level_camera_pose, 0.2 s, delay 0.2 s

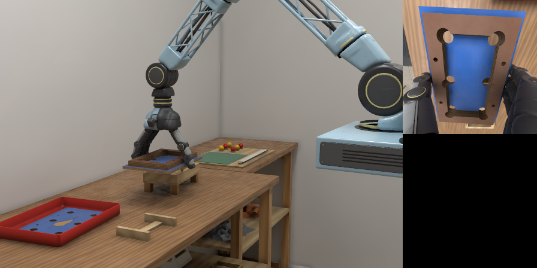R -121 364 1783, 1 100 0, -92 1 39, 152, tips 0 -96 174, 30 87 178, 0 87 177, -30 87 177. Camera 495, 0 15 99, 100 0 0
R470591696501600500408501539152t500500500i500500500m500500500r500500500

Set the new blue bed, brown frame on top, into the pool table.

R472592722501600500407501537145t500511505i500495502m500495502r500495502
